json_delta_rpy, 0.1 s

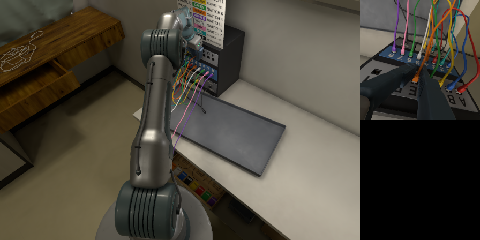R 697 462 990, 35 3 -94, -2 100 2, 10. Base. Camera -10 -210 1681, 40 50 -77, 70 -71 -9

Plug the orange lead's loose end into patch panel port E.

{"arm": {"grip": 0.28}}
